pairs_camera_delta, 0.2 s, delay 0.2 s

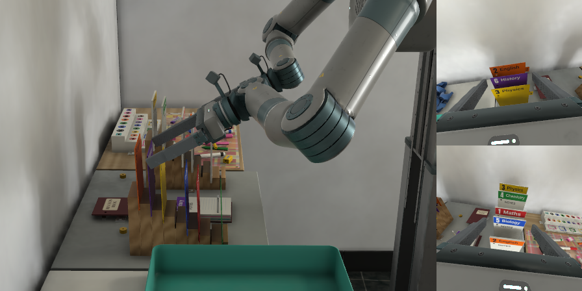R -33 -86 1837, -89 44 16, 0 -34 94, 128. L -141 11 1468, -88 46 16, 0 -34 94, 128. Base. Camera 760, 1 -94 -34

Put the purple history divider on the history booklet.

R: position x=+0 y=+0 z=+0 | L: position x=+1 y=+0 z=+1 rotation rx=+0.0 ry=-0.1 rz=+0.2 | base forward=+0 left=+0 turn_left=+0.0
